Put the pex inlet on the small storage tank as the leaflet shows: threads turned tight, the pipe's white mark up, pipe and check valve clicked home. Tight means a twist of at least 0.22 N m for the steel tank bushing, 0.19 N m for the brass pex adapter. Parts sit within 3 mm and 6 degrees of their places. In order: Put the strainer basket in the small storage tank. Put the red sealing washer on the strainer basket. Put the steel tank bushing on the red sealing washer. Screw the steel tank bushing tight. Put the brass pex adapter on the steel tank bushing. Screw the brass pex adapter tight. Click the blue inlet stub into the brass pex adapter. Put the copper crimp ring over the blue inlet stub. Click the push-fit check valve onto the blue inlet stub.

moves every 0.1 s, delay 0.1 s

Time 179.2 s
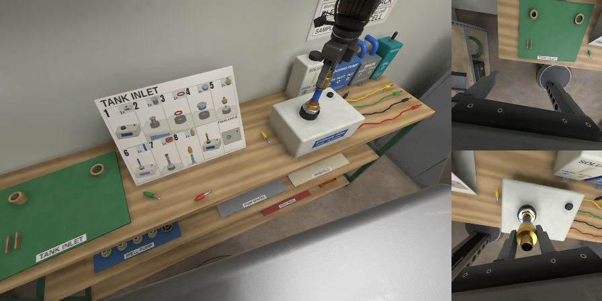C555 R577599385500600500570500571038e606515333 L350568268500600500596500529110e365488207

hold
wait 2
R499498500500500500520
hold
hold
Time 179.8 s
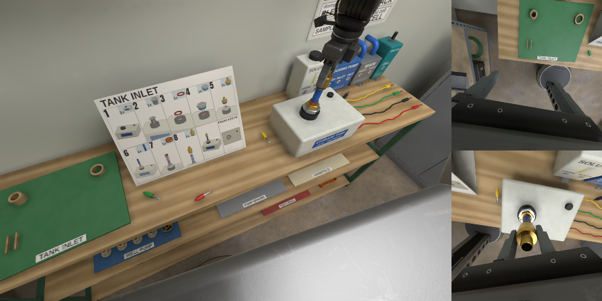C555 R577599385500600500570500571038e606515332 L350568268500600500596500529110e365488207

hold
hold
hold
R501498500
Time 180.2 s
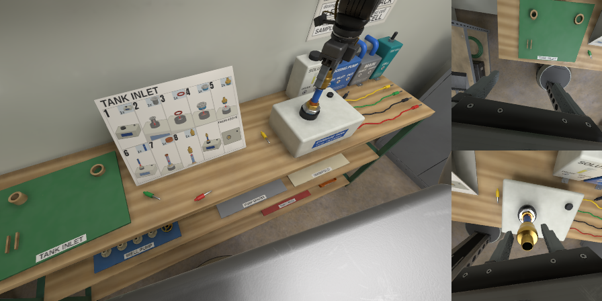C555 R576598385500600500570500571058e606514333 L350568268500600500596500529110e365488207

R501487499
R500474499
R498468496
R495470492
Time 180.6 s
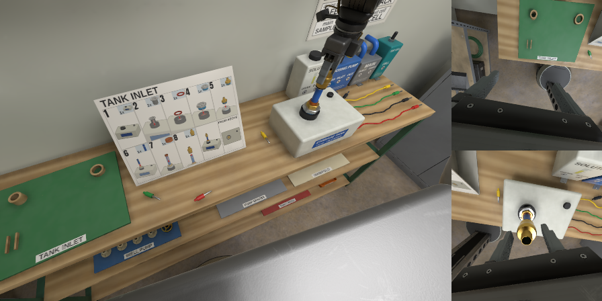C555 R576591385500600500570500571058e605510331 L350568268500600500596500529110e365488207

R488480480
R482491470e507486487
R479497462e508485486
R477499459e508489488
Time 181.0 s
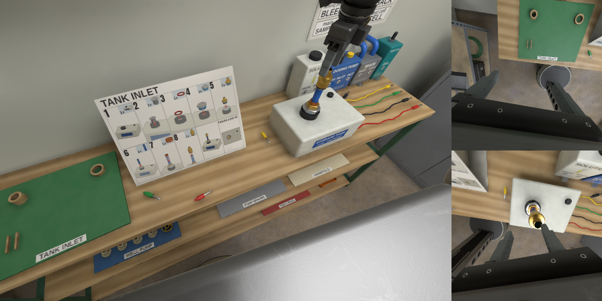C555 R571584376500600500570500571058e607505326 L350568268500600500596500529110e365488207

R476499459
R477500462
R482500470
R488500478
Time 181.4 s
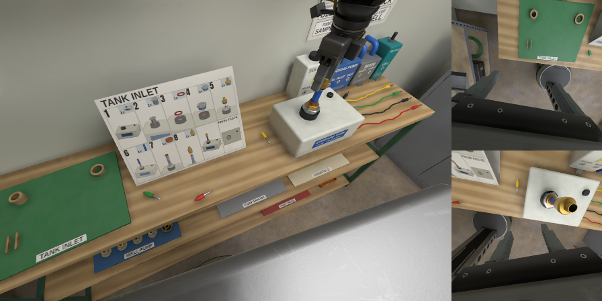C555 R562584360500600501570499571058e610503323 L350568268500600500596500529110e365488207

R493500488
hold
hold
hold
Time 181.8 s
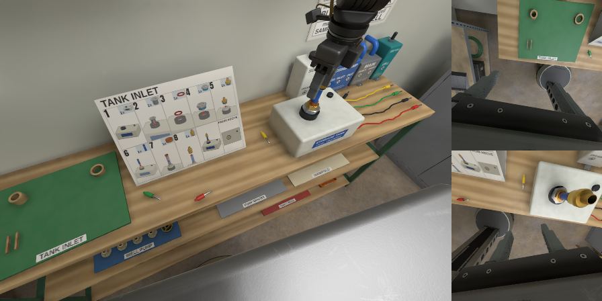C555 R559584356500600500570500571058e610503323 L350568268500600500596500529110e365488207

hold
hold
hold
hold
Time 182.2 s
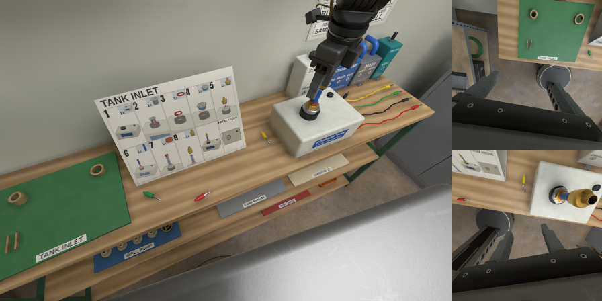C555 R559584356500600500570500571058e610503323 L350568268500600500596500529110e365488207

hold
hold
hold
hold
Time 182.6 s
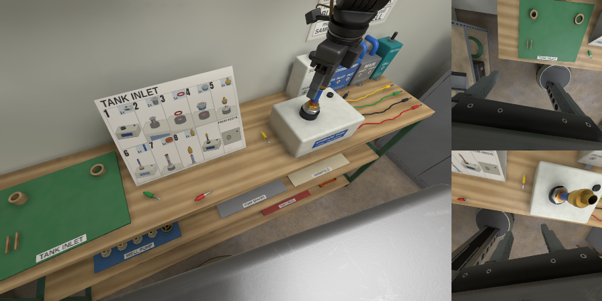C555 R559584356500600500570500571058e610503323 L350568268500600500596500529110e365488207

done
